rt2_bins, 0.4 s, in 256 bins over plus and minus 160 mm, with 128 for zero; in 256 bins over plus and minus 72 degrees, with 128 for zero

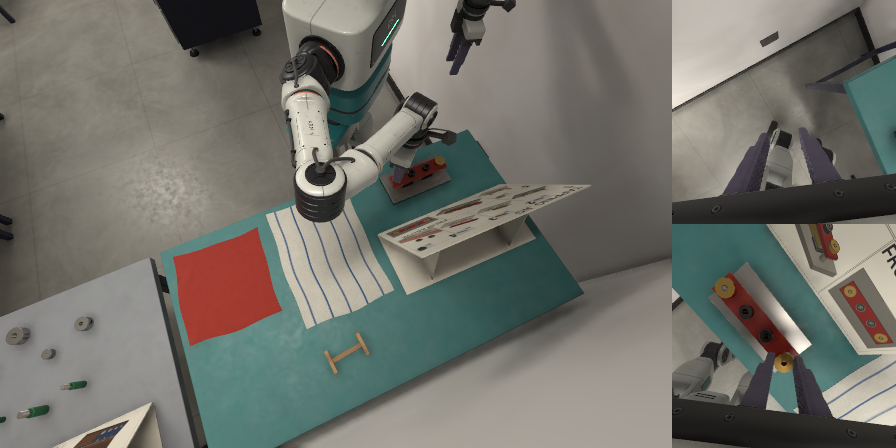R 304 -205 951, 0 0 -100, 6 -100 0, 29. L 300 214 980, 0 0 -100, 52 -85 0, 46. Base. Camera 370 -685 1758, -18 30 -94, 89 46 -2

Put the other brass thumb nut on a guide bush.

0 128 128 124 128 128 128 255 128 128 128 128 128 128 163 128 128 128
